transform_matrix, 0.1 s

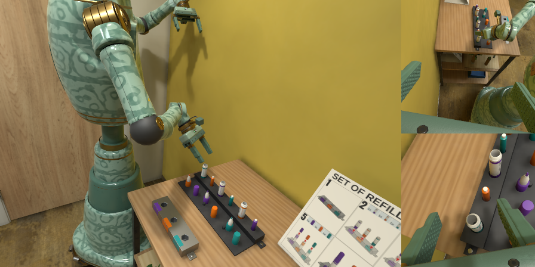R 378 -251 133, 54 -45 -71, -65 -76 -1, 69. L 362 243 564, 16 -75 -64, -98 -18 -3, 110. Base. Camera 121 -985 636, 26 85 -46, 97 -23 12
right matrix: 0.533 -0.650 0.541 0.378 -0.470 -0.760 -0.449 -0.251 0.703 -0.015 -0.711 0.133; gripper: 0.069
left matrix: 0.096 -0.982 0.161 0.362 -0.637 -0.184 -0.748 0.243 0.765 -0.031 -0.643 0.564; gripper: 0.110
base: 0.000 0.000 0.000

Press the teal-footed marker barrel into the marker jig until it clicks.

right matrix: 0.536 -0.645 0.545 0.378 -0.466 -0.764 -0.446 -0.252 0.704 -0.015 -0.710 0.121; gripper: 0.042
left matrix: 0.095 -0.982 0.161 0.361 -0.637 -0.184 -0.749 0.243 0.765 -0.031 -0.643 0.564
